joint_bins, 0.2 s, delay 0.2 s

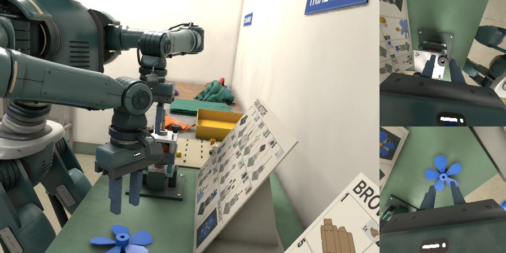R joints 89 76 -103 126 -99 78 -100, 346 -305 97, 1 1 -100, -48 -88 -1, 36. L joints 95 6 -92 108 -86 87 -167, 318 -54 176, 0 0 -100, -100 -1 0, 35. Torso joints 378. Base. Camera 520 -864 421, -12 96 -27, 98 15 11

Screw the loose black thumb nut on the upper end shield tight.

128 128 128 128 128 128 128 84 129 128 127 128 129 127 182 80 128 128 128 128
